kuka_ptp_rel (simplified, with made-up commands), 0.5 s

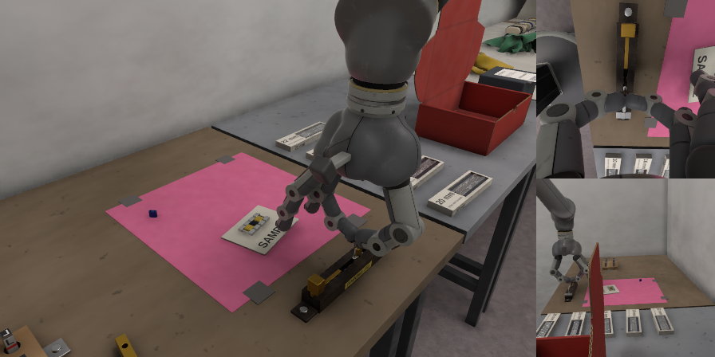R joints -26 21 -4 123 -9 42 19, 469 167 50, 1 0 -100, 99 -16 1, 0, tips 0 -12 159, 30 95 176, 0 8 160, -30 95 176. Torso joints 687. Base. Camera 316 577 379, 50 -71 -49, -82 -58 0

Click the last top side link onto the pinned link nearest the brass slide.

PTP_REL {A1 0.15, A2 0.52, A3 0.03, A4 0.22, A5 0.30, A6 -0.86, A7 0.06}
